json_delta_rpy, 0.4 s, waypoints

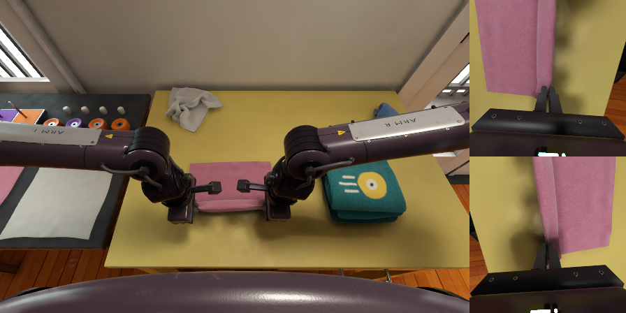R 357 -90 824, 14 10 -99, 99 0 14, 4. L 351 113 825, 13 -11 -99, -99 0 -13, 4. Base. Head 0 56. Camera 126 0 1417, 56 0 -83, 0 -100 0

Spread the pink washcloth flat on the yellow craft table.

{"right": {"position": {"x": 6.9, "y": 0.2, "z": 7.4}, "rotation": {"roll": 0.0, "pitch": 14.0, "yaw": -0.1}, "grip": 0.00}, "left": {"position": {"x": 8.4, "y": 0.0, "z": 7.5}, "rotation": {"roll": 0.3, "pitch": 13.7, "yaw": 0.0}, "grip": 0.00}, "base": {"forward": 0.2, "left": 0.0, "turn_left": 0.0}}
